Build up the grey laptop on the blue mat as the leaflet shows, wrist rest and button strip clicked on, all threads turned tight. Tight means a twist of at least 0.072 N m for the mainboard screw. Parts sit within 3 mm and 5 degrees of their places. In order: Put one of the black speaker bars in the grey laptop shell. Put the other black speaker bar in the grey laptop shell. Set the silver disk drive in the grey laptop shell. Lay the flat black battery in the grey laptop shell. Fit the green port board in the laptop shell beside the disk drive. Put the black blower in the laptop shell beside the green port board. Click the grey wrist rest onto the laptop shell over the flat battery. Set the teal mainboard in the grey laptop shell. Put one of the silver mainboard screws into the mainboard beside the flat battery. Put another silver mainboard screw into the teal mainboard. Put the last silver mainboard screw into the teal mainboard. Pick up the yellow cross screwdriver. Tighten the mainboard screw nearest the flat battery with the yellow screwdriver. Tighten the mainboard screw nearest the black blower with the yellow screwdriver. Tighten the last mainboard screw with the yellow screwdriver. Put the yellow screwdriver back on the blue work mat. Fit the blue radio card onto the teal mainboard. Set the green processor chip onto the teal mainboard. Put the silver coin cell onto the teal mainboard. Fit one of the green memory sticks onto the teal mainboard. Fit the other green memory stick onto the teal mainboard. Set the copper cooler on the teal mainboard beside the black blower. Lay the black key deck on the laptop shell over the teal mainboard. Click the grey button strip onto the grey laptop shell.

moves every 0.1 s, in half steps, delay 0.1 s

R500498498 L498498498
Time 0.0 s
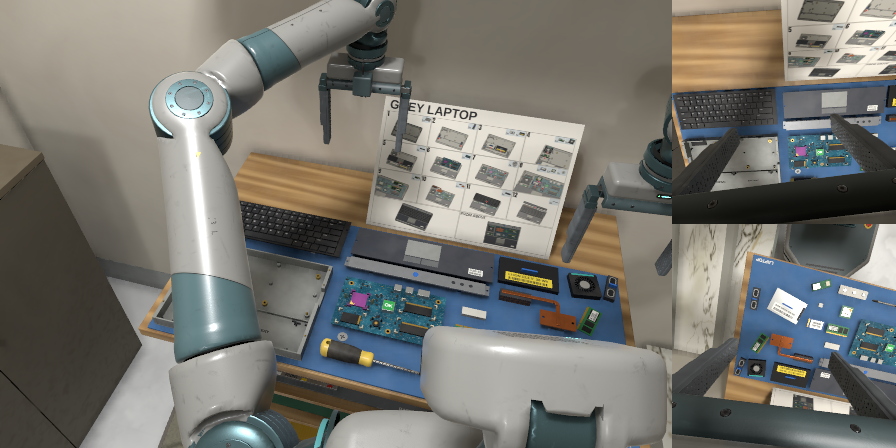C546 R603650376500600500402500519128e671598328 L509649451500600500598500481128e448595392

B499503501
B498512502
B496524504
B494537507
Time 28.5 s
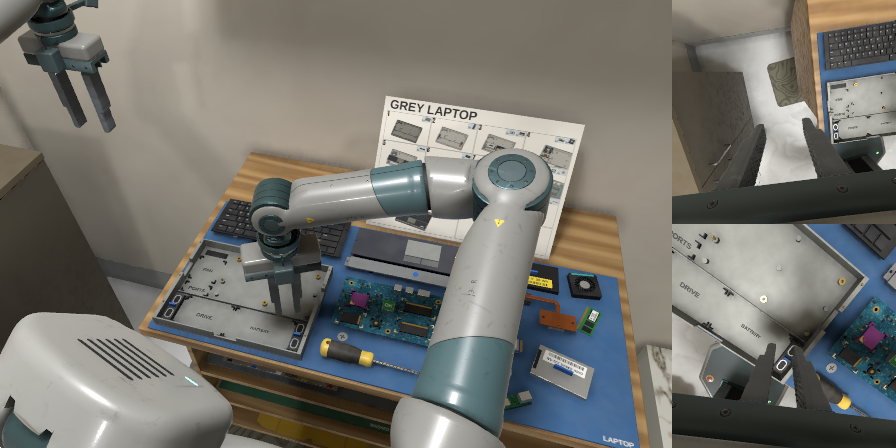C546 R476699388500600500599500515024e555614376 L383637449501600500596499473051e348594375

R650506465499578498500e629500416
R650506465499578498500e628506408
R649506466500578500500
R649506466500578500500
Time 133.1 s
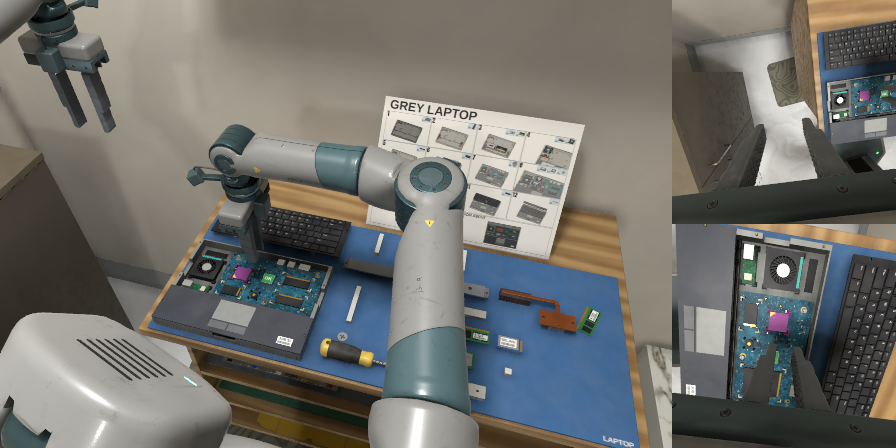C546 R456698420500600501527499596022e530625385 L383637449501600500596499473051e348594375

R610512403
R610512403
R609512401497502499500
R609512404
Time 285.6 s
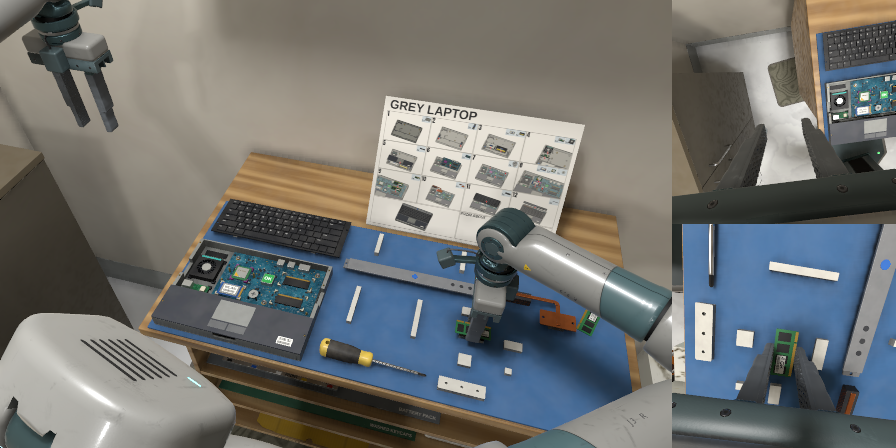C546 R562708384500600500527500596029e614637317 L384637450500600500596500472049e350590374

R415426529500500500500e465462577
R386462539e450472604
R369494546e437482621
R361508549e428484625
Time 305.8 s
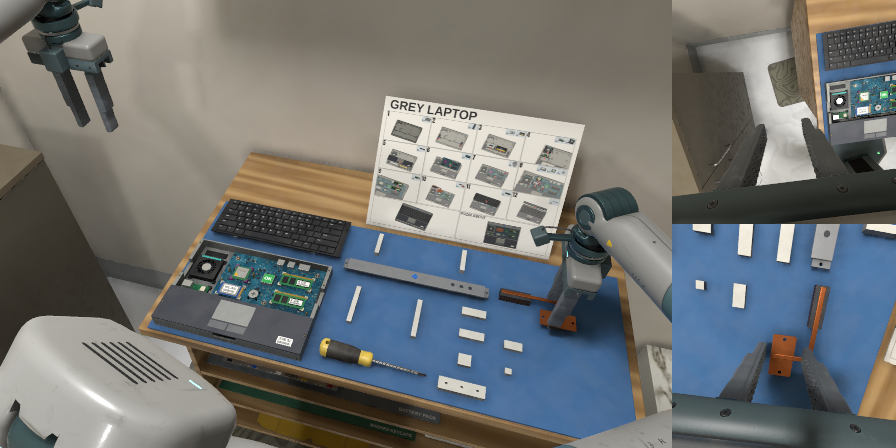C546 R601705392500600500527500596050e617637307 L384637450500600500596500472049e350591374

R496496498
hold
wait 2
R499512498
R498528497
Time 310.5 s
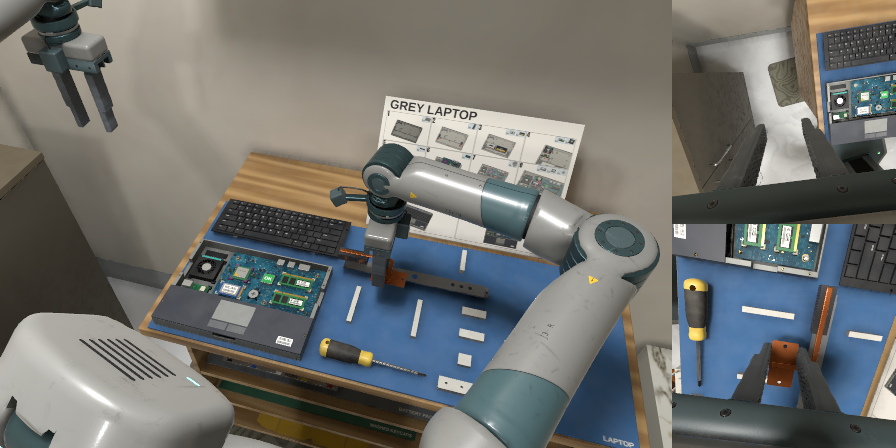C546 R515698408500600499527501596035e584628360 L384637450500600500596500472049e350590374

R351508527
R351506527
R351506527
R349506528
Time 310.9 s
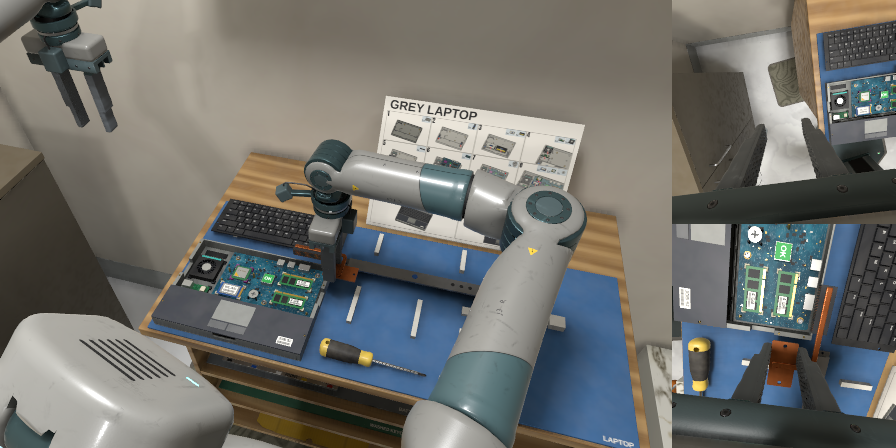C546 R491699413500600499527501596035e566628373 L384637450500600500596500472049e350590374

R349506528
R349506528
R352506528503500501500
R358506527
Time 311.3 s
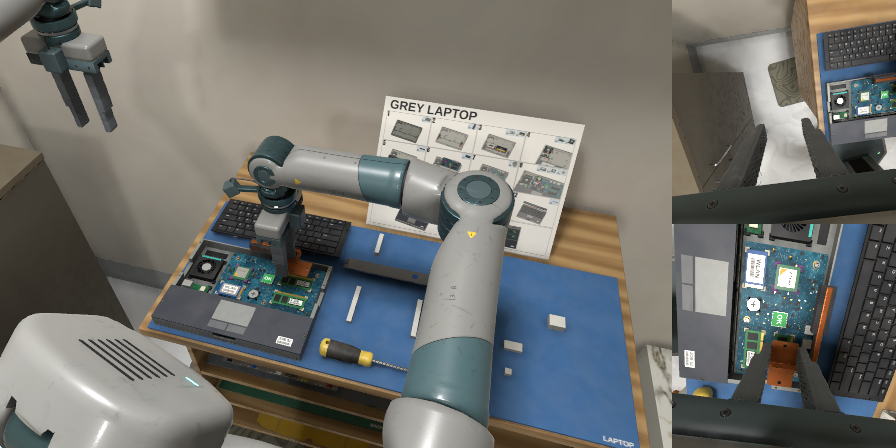C546 R467701417500600499527501596035e544629382 L383637450500600500596500472049e350590374

R370506523
R398504517
R429502512
R461500507
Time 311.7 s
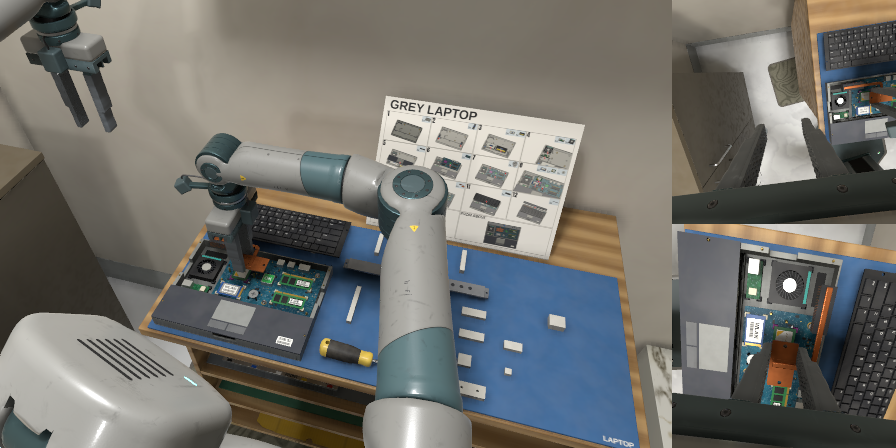C546 R445702421501600499527501596035e523630387 L383637450500600500596500472049e350590374

hold
hold
hold
hold
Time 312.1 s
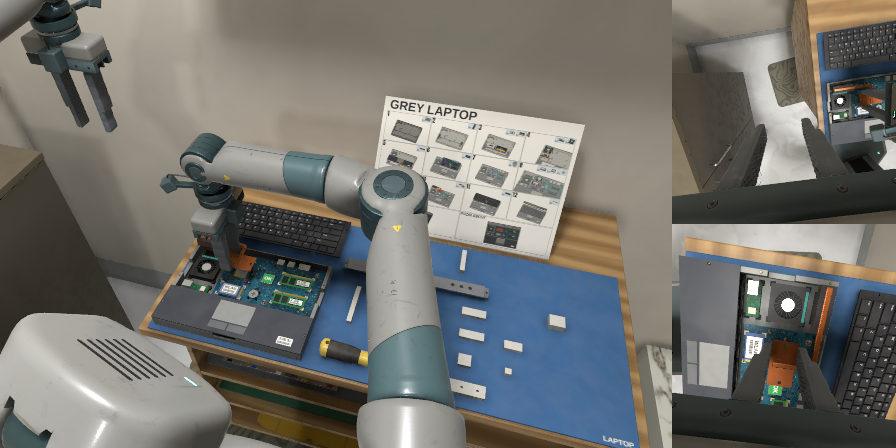C546 R440702422500600500527500596035e518631387 L384637450500600500596500472049e350590374

hold
hold
R505498497
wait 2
R505498497
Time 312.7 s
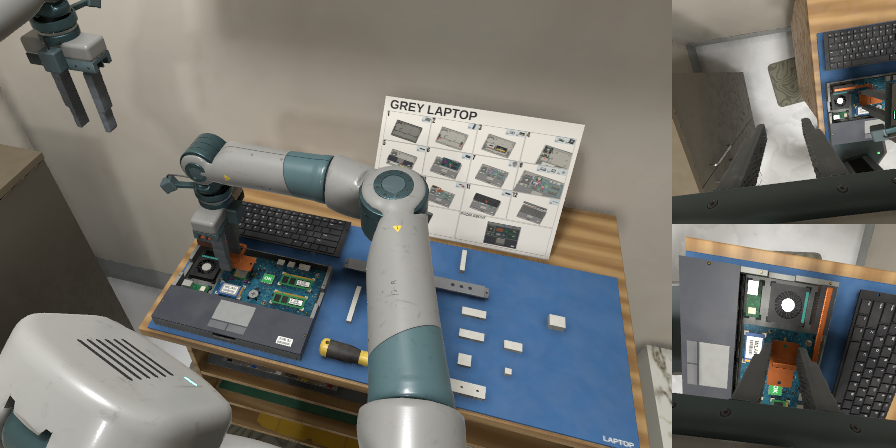C546 R440702422500600500527500596035e518631387 L383637450500600500596500472049e350590374

hold
hold
hold
R502514499
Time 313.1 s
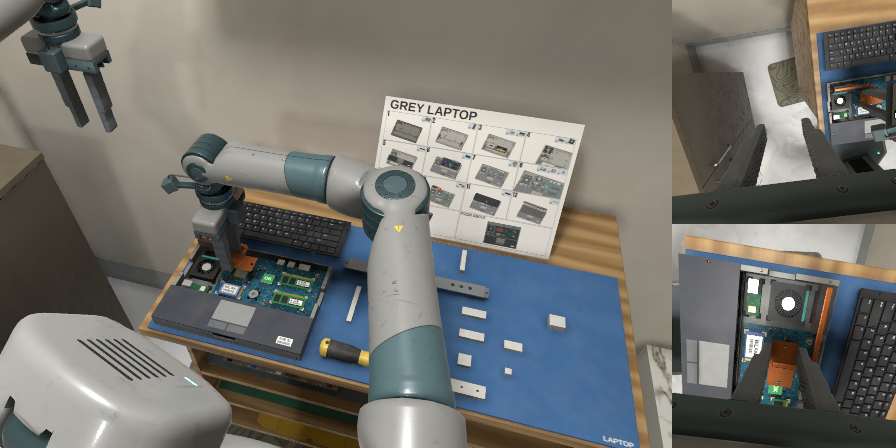C546 R441702422500600500527500596035e518631387 L383637450500600500596500472049e350590374

R502530499
R502540499
R502538499
R501530497
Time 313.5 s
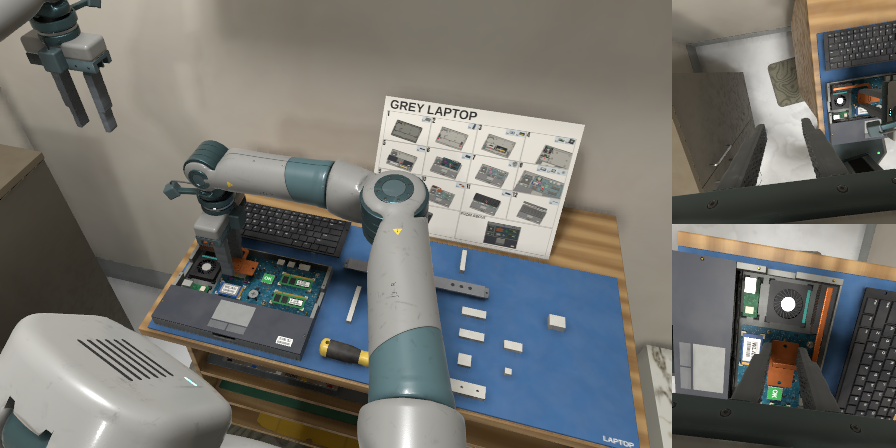C546 R441707422500600500527500596035e518633387 L383637450500600500596500472049e350590374

R501522497e496508501
Re496506501
hold
hold
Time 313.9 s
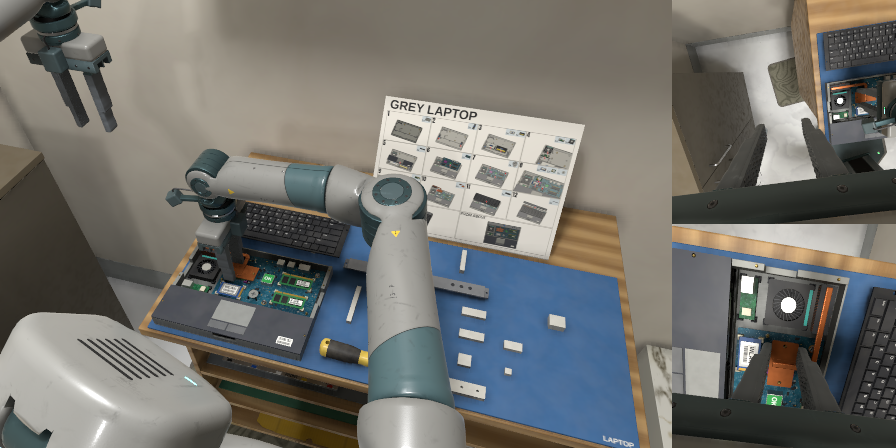C546 R441711422500600500527500596035e518635387 L383637450500600500596500472049e350590374

hold
R503498498500502500510
R502498499500502500507
hold
hold
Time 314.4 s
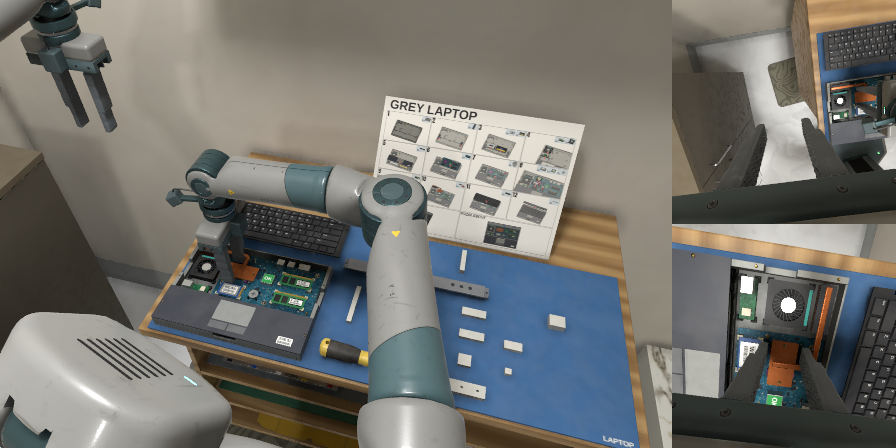C546 R441711422500600500528500596042e518635387 L383637450500600500596500472049e350590374

R502494496
R502472496
R504444499
R514424517
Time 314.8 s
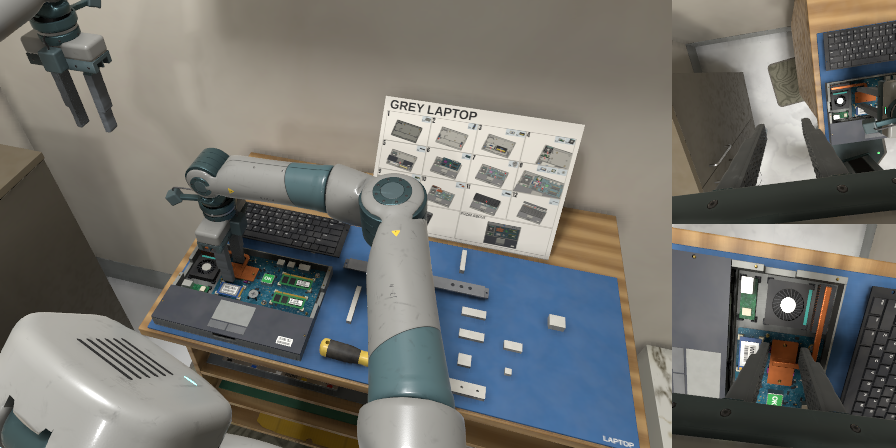C546 R441709422500600500528500596042e518635387 L383637450500600500596500472049e350590374

R528422537
R547450565
R560482585500500500540
R572510598500500500540
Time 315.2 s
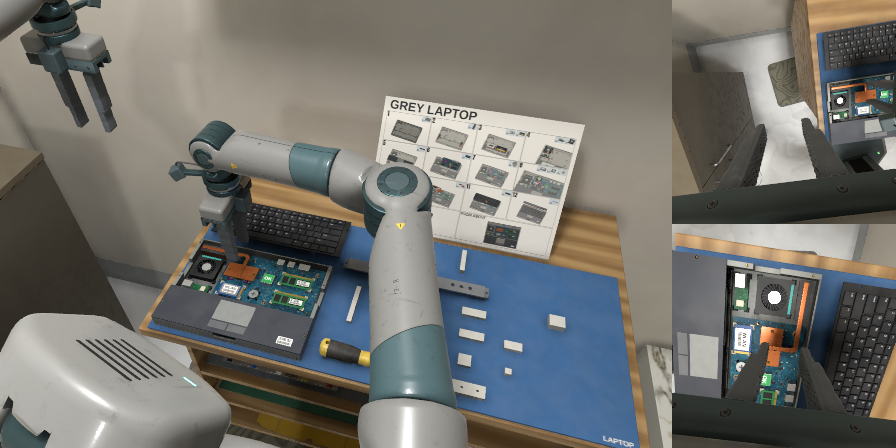C546 R445699429500600500528500596042e519629387 L383637449500600500596500472049e350590374

R576522603500500500540
R576524603501500502539
R572524598
R562522584
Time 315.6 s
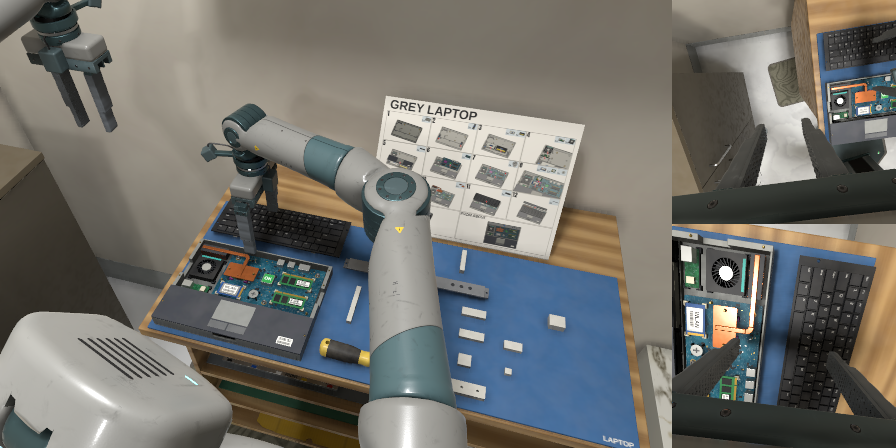C546 R456702445500600499528501596122e519632387 L383637450500600500596500472049e350590374

R550516565
R530510540
hold
hold
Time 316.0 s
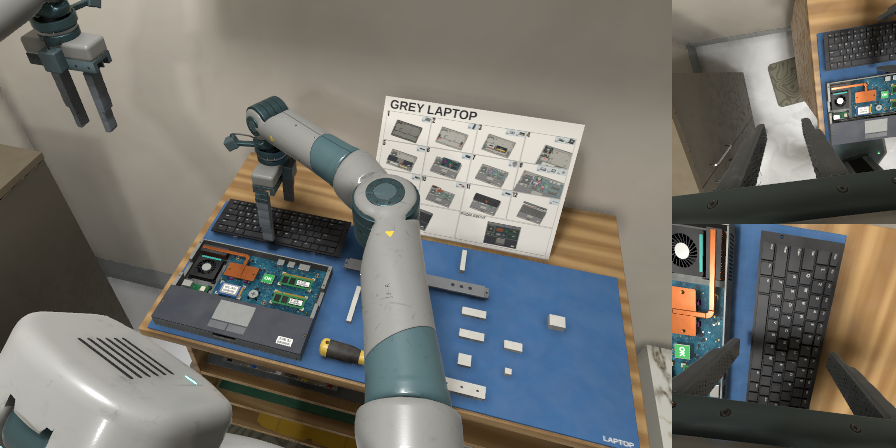C546 R463705456499600499528501596122e515635388 L383637450500600500596500472049e350590374

hold
R502498496502500499500
hold
hold
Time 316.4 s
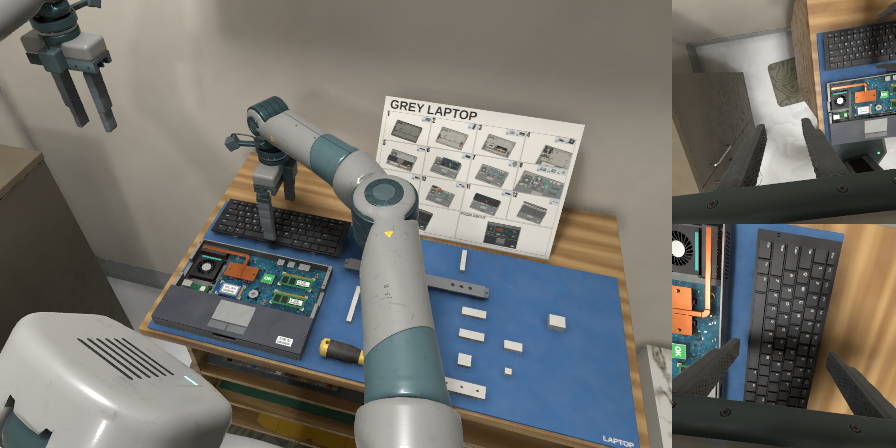C546 R464705456500600500528500596122e515636388 L383637450500600500596500472049e350590374

hold
R501514497
R502530496
R502540496
R502538496
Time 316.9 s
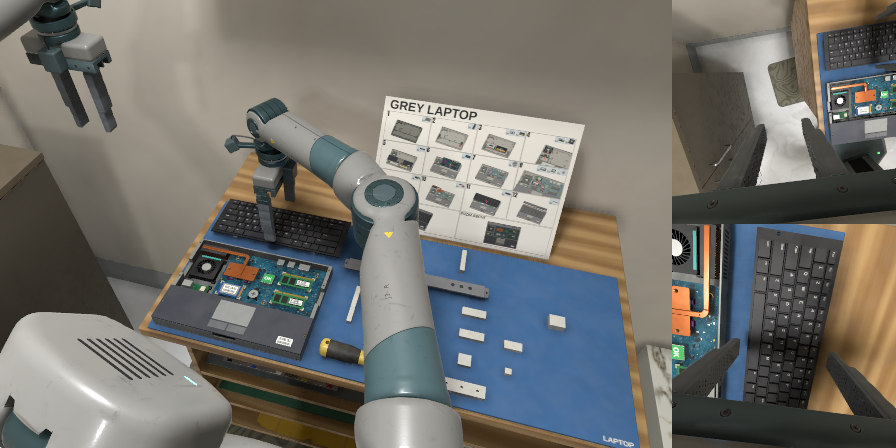C546 R464707456500600500528500596122e515636388 L383637450500600500596500472049e350590374

R503524498
hold
hold
hold
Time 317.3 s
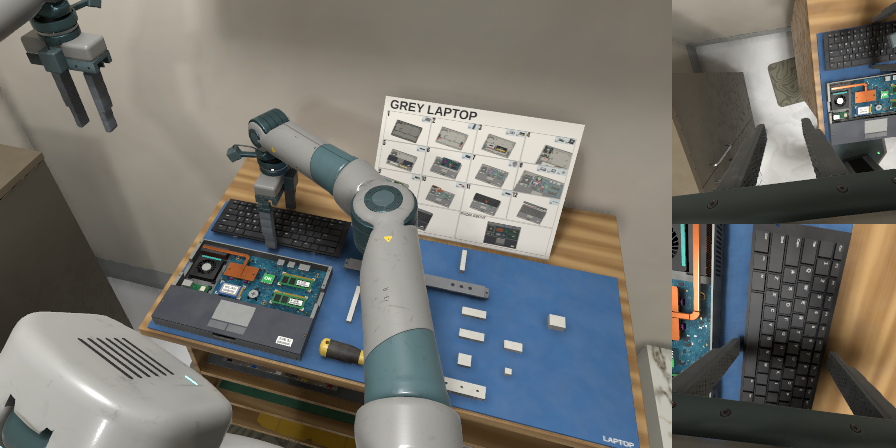C546 R464712456500600500528500596122e515639388 L383637450500600500596500472049e350590374

R502498496500500500482
hold
hold
hold
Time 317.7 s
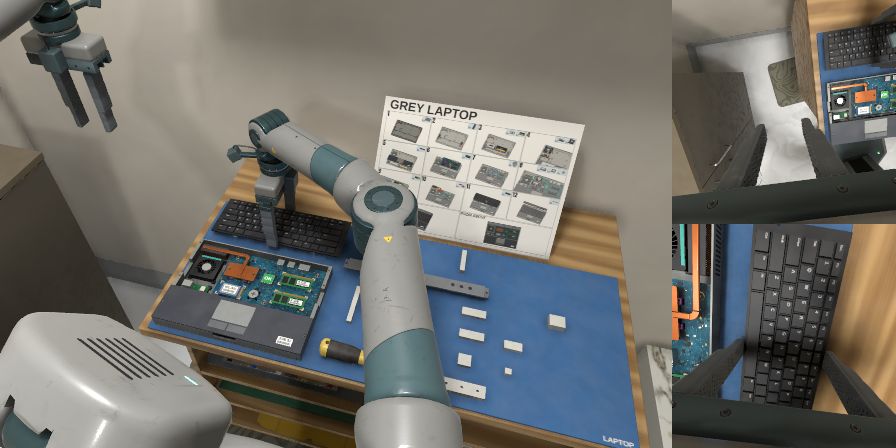C546 R464712456500600500528500596111e515639388 L383637450500600500596500472049e350590374

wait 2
R501468497
R500440493
R495414475
R487414453
R488436455
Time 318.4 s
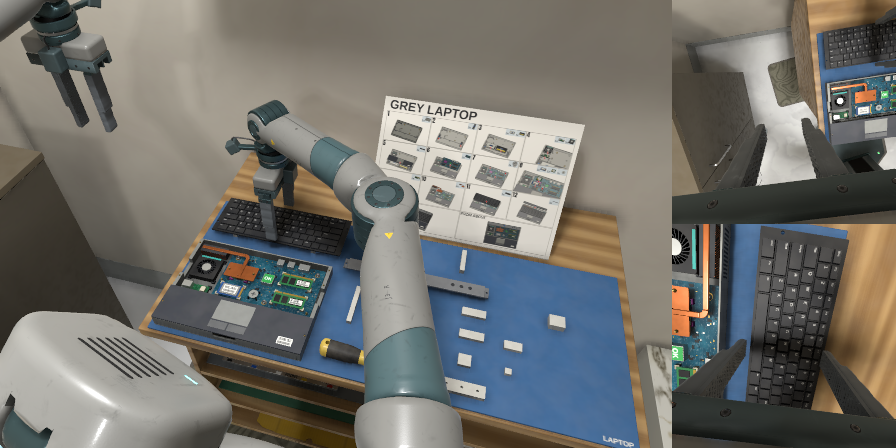C546 R463706456500600499528501596104e516636388 L383637450500600500596500472049e350590374

hold
hold
hold
hold
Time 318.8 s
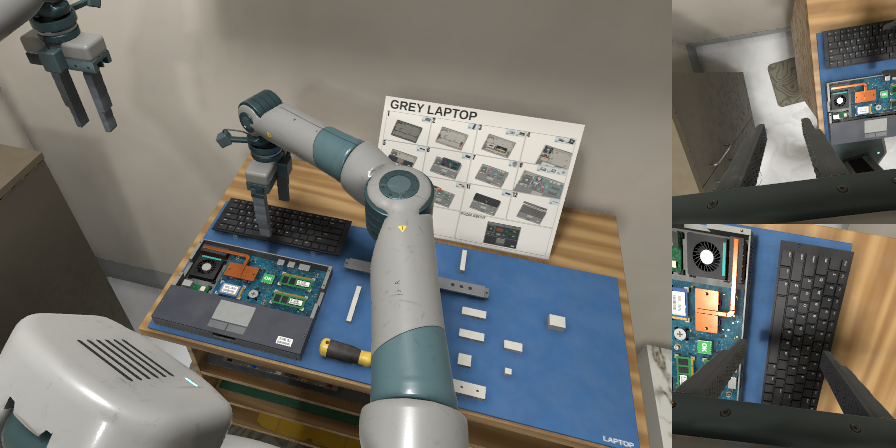C546 R462698450500600500528500596104e520631387 L383637449500600500596500472049e350590374

hold
R507512510
R513528525500500500518
R515540536
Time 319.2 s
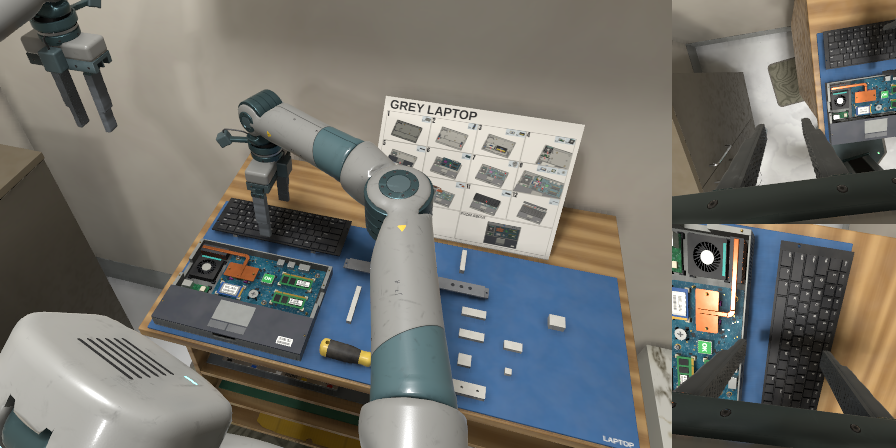C546 R462698451500600500528500596104e519631387 L383637450500600500596500472049e350590374

R516540538
R511526526
hold
R504504502
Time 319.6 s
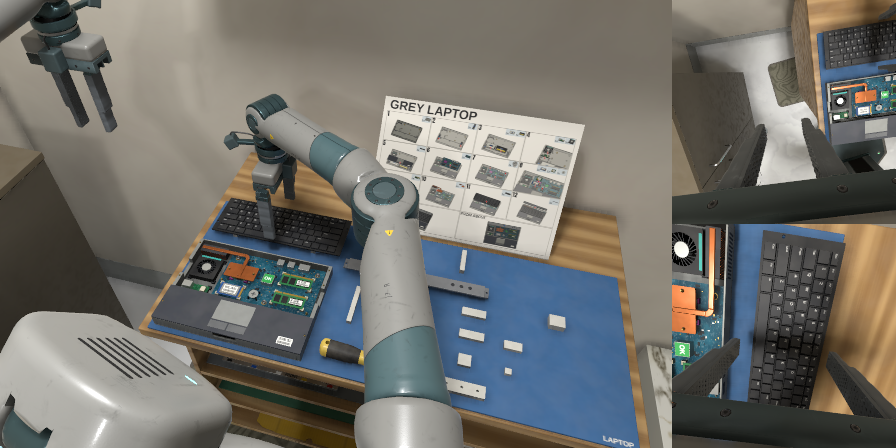C546 R464704456500600499528501596122e514635388 L383637450500600500596500472049e350590374

hold
hold
hold
hold
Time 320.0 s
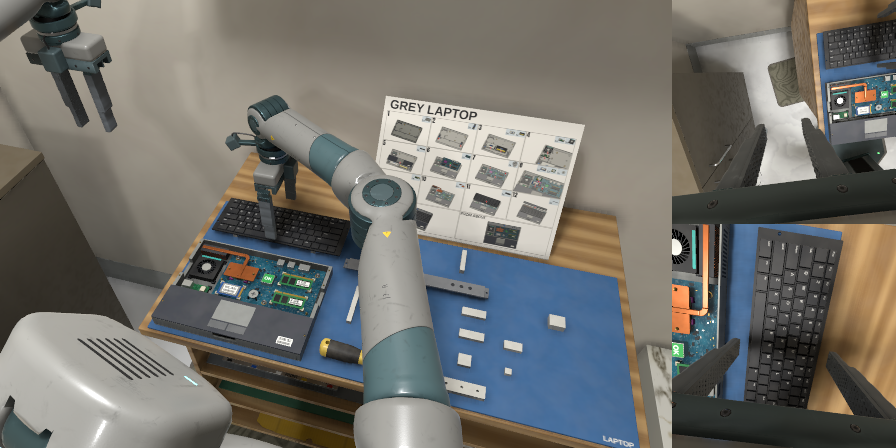C546 R464705457500600500528500596122e514636388 L383637450500600500596500472049e350590374

hold
hold
hold
R499496496
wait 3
R502498496
hold
hold
R502516496501498502500
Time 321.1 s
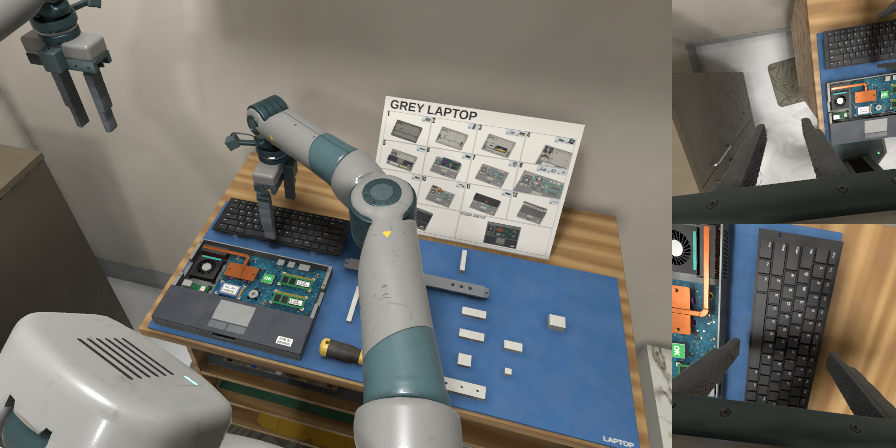C546 R464705457500600500528500596122e514635388 L383637450500600500596500472049e350590374

R502532496
R502542496
R503538498
R503526498
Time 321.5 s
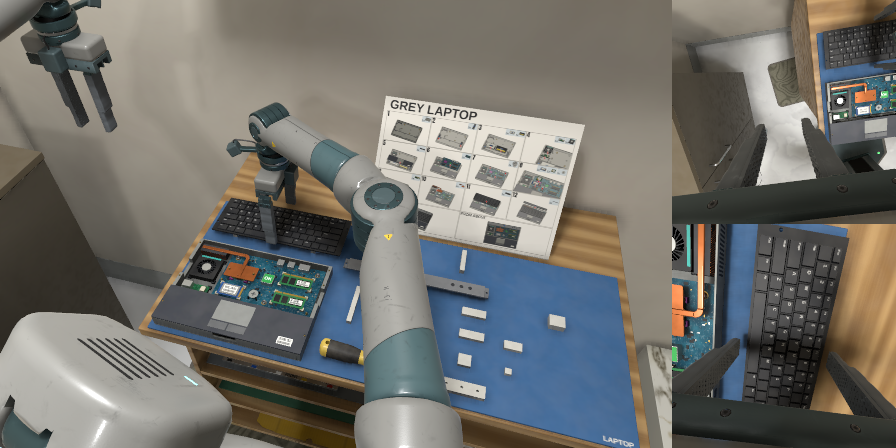C546 R464710457500600500527500596122e515638388 L383637450500600500596500472049e350590374

hold
hold
hold
R502498496500500500482
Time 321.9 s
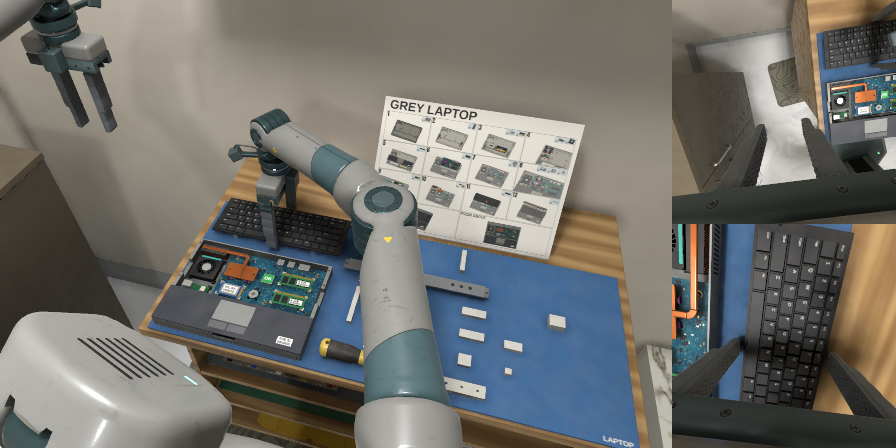C546 R464712457500600500527500596122e515640388 L383637450500600500596500472049e350590374

hold
hold
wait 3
R501468497
R500438493
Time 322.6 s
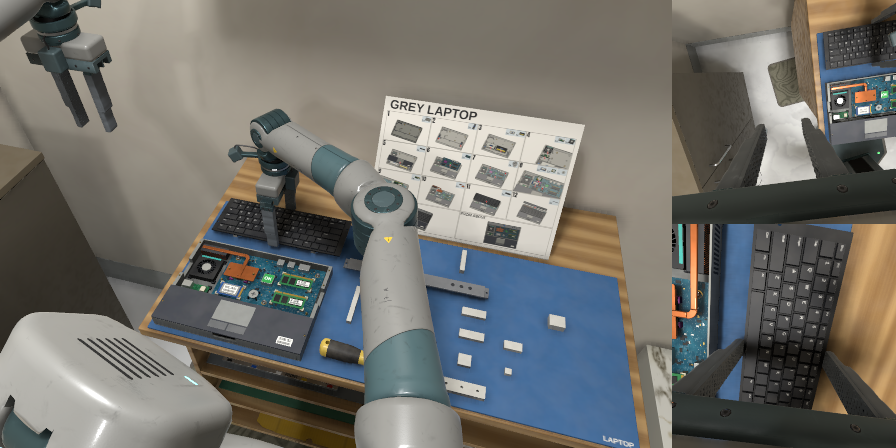C546 R464712457500600500527500596111e515640388 L383637450500600500596500472049e350590374

R492410474
R484410445
R476440412
R469478388
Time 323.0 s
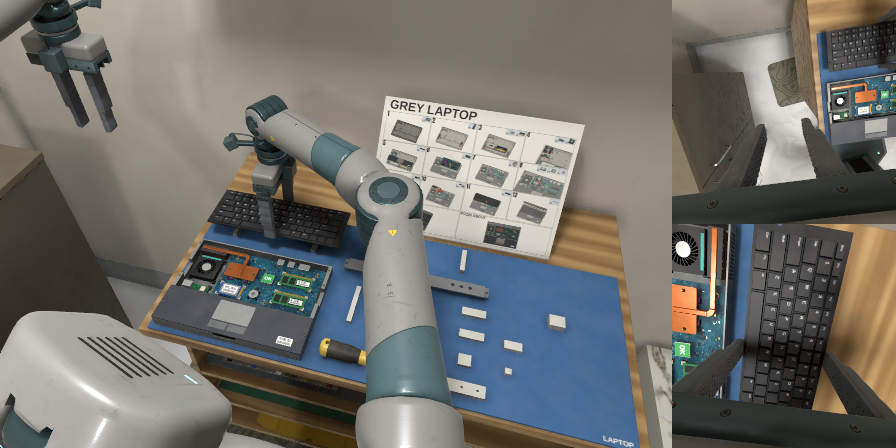C546 R463702454500600500527500596111e517633387 L383637450500600500596500472049e350590374

R464508372
R459522366
R458526364
R460528367
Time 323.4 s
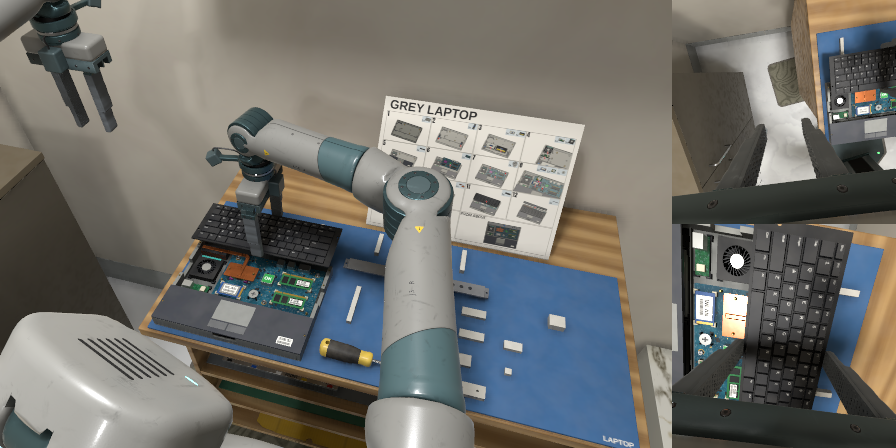C546 R458700436500600501527499596111e527631386 L384637450500600500596500472049e350590374

R467524384
R474520409
R484512441
hold
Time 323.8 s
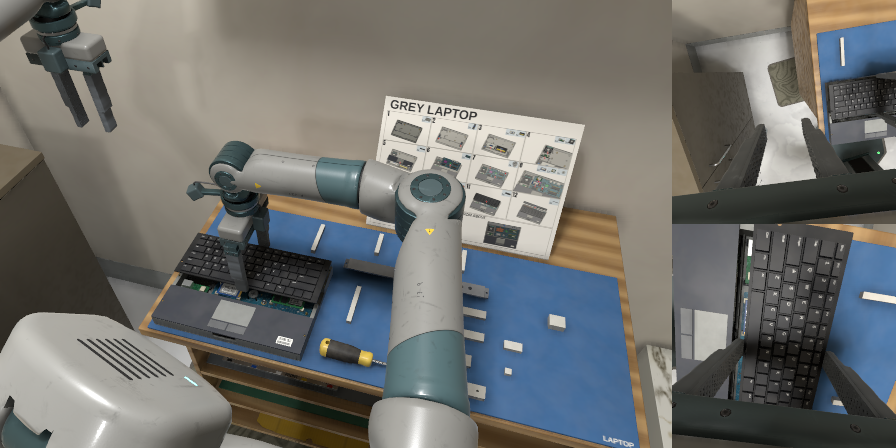C546 R452704418500600501527499596111e531632386 L383637450500600500596500472049e350590374

hold
hold
hold
R502504496
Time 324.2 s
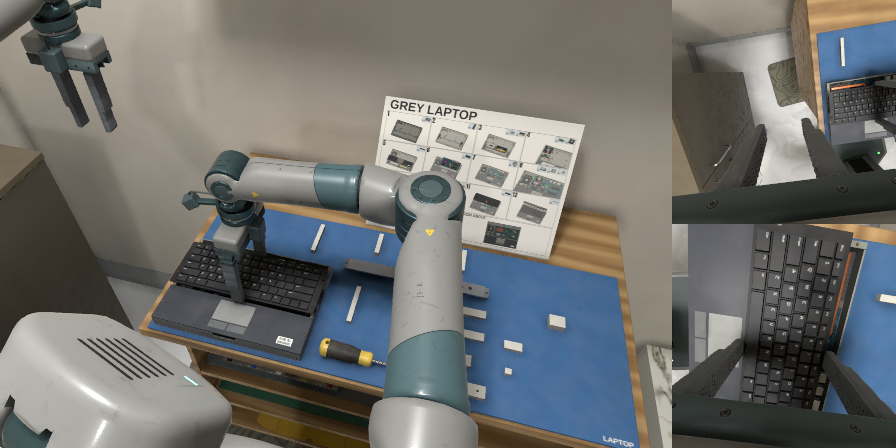C546 R451705414500600500527500596111e531632386 L383637450500600500596500472049e350590374

R502510496
R503514498
R502514499
hold
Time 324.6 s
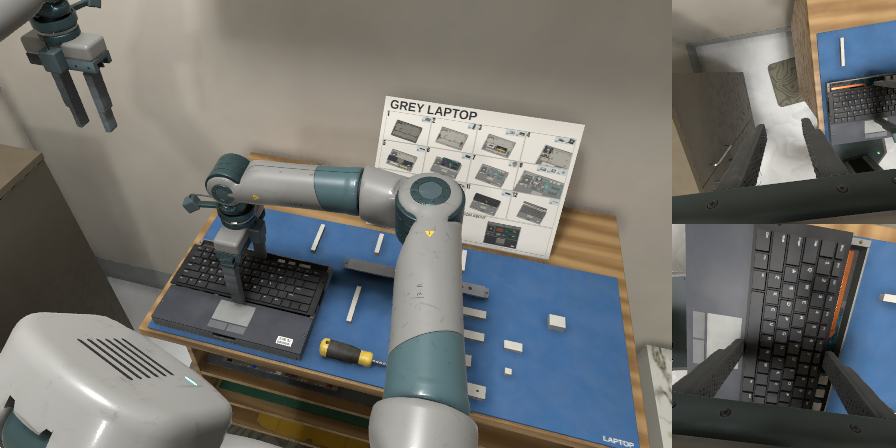C546 R451707414500600500527500596111e531633386 L383637450500600500596500472049e350590374

hold
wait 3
R502498499502502499500
hold
hold
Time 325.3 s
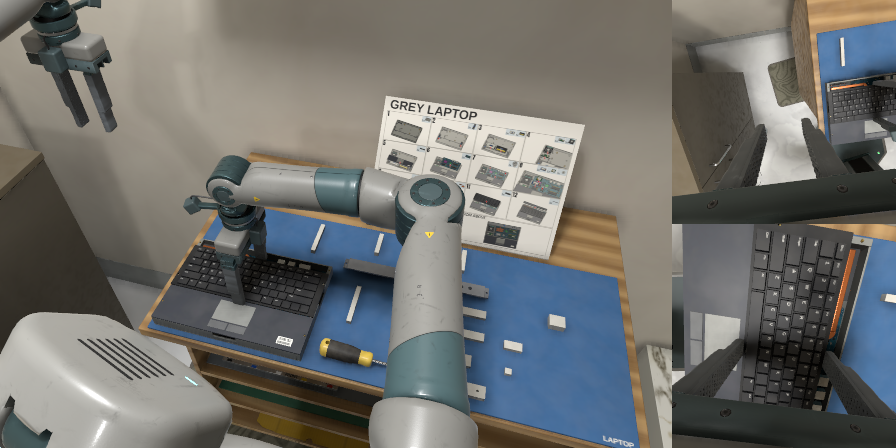C546 R451708414499600500527500596111e531634386 L383637450500600500596500472049e350590374

hold
hold
hold
R502498499501500502510
R502498499501500502506
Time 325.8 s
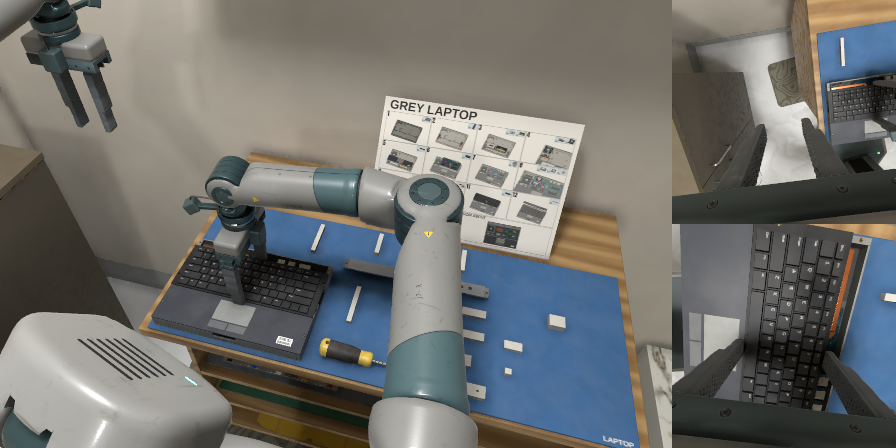C546 R451708414500600500528500596111e531634386 L383637450500600500596500472049e350590374

hold
R502498496500500500500
R502482496
R502450496
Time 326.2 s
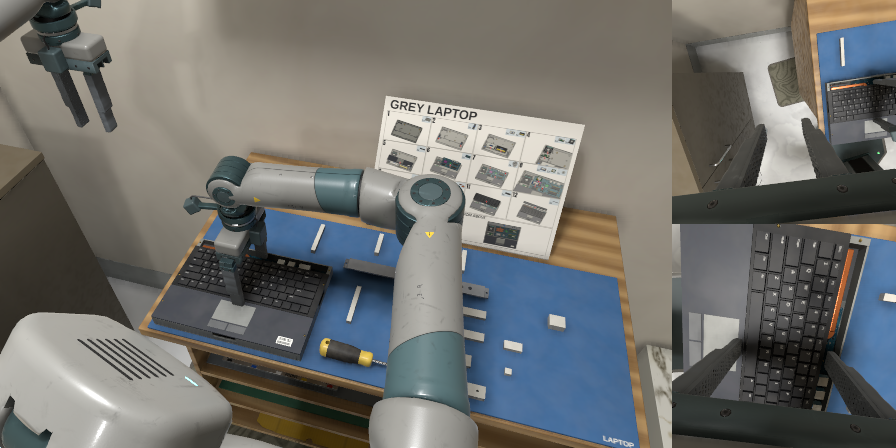C546 R451708414500600501528500596117e531634386 L383637450500600500596500472049e350590374

R523430499
R560430500
R602456500
R632480502e611490468
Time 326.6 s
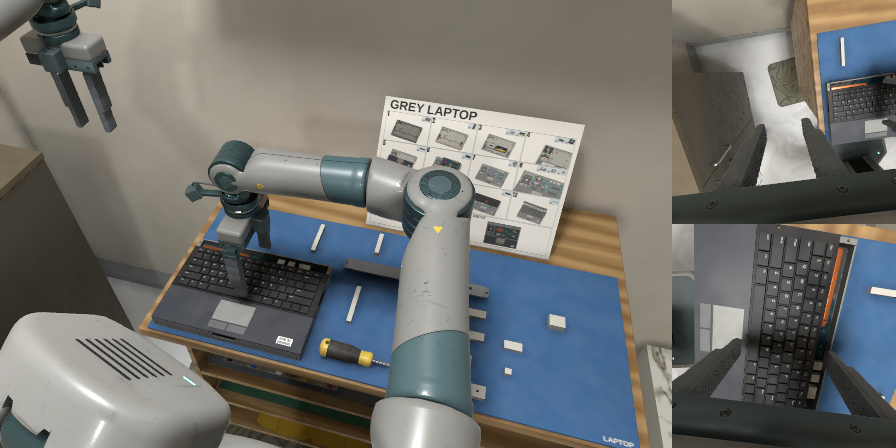C546 R455699414500600501528499596117e534629385 L383637450500600500596500472049e350590374

R646500502500500500460e621502461
R651510501500500500460e624510454
R651514501499500498460e620514449
R653514500499500498460e611512446
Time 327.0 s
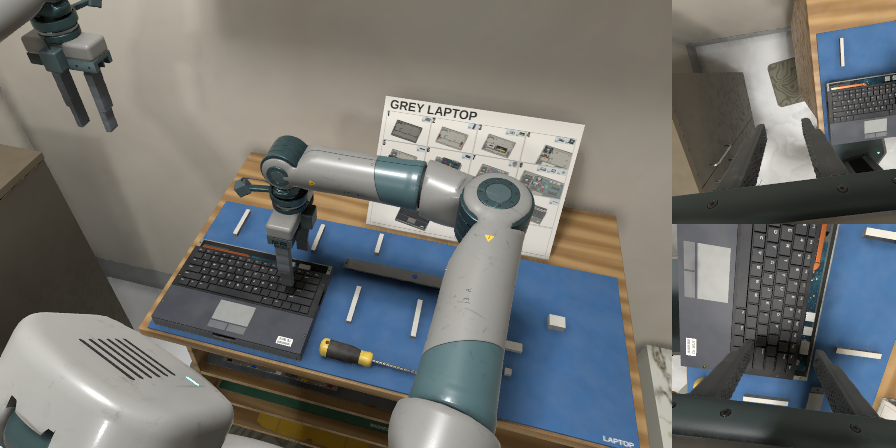C546 R478699415499600501527499596075e553628379 L384637450500600500596500472049e350590374

R654516502499500498464
R654514502
R652514503
R651514501
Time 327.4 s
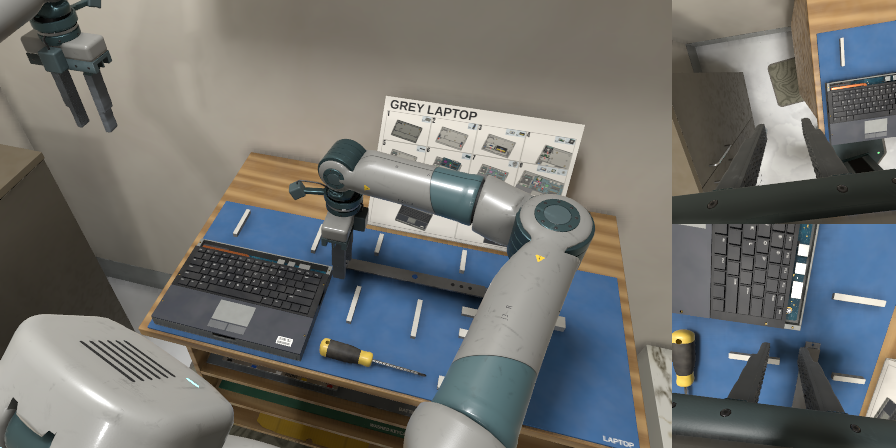C546 R505702416500600501527500596040e575631367 L384637450500600500596500472049e350591374

R651514501
R648514500
R634512501e565510439
R609508500
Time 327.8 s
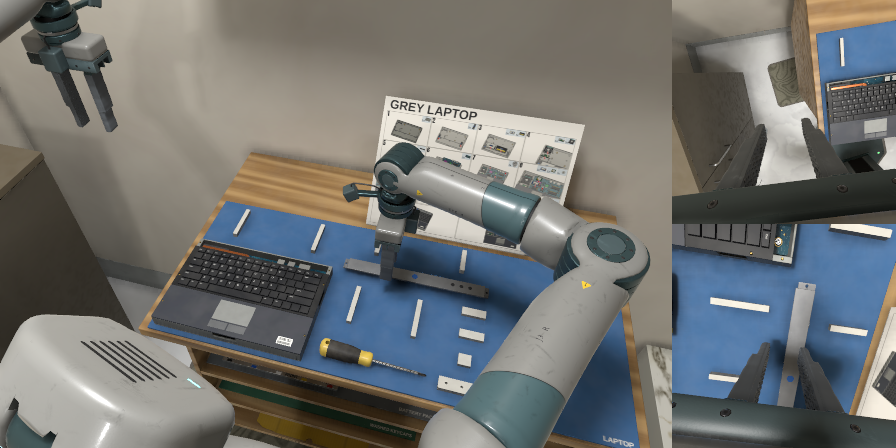C546 R525704417499600500527500596040e586633359 L384637450500600500596500472049e350591374

R573504501
R539502500
R516500499
hold
